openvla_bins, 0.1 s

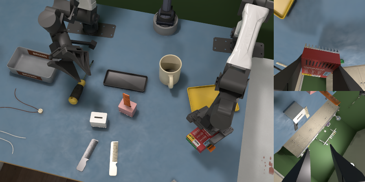R -175 -51 1186, 36 91 -22, 74 -42 -52, 47. L 234 132 1167, -30 69 66, 63 66 -40, 66. Camera 2070, -2 -49 -87

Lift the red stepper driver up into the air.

150 132 119 136 118 107 119 127 112 119 121 138 143 188
